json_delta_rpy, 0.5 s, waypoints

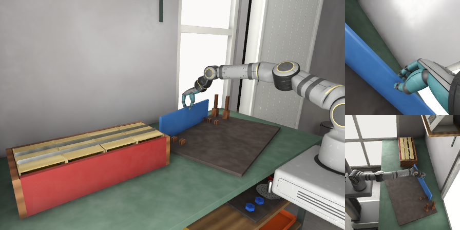R 720 22 125, 5 1 -100, 97 26 5, 7, tips 13 28 104, 21 48 105, 6 48 105. Base. Camera -83 778 428, 74 -61 -30, -63 -78 2

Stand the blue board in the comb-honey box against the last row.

{"arm": {"position": {"x": -19.2, "y": 6.2, "z": 130.8}, "rotation": {"roll": 0.4, "pitch": -0.5, "yaw": -9.2}, "grip": 0.00, "thumb": {"thumb_x": 0.9, "thumb_y": 14.5, "thumb_z": -5.1}, "index": {"index_x": -2.2, "index_y": -5.8, "index_z": -2.9}, "middle": {"middle_x": -1.4, "middle_y": -7.7, "middle_z": -3.2}}, "base": {"forward": 0.1, "left": -0.1, "turn_left": 0.0}}
